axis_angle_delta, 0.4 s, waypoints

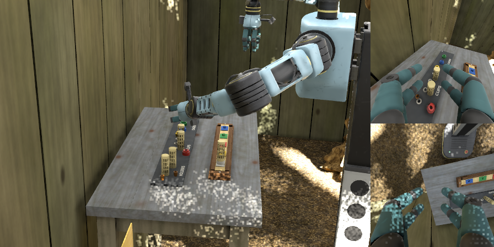R 357 -380 302, 0 0 -100, 0 100 0, 34, tips 19 -25 131, 19 25 131, -19 25 131, -19 -25 131. L 490 94 157, 52 -76 -38, -80 -59 7, 37, tips 19 27 131, 19 -27 131, -19 -27 131, -19 27 131. Base. Camera -30 1675 734, 29 -89 -35, -95 -31 1

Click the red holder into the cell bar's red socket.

right position: 0.0 0.0 0.0; gripper: 3.4; thumb: 0.0 0.0 0.0; index: 0.0 0.0 0.0; middle: 0.0 0.0 0.0; ring: 0.0 0.0 0.0
left position: 0.7 -0.7 -3.1; rotation: 0.63 0.76 0.17 35.8; thumb: 0.0 0.0 0.0; index: 0.0 0.0 0.0; middle: 0.0 0.0 0.0; ring: 0.0 0.0 0.0
base: 0.0 0.0 0.0
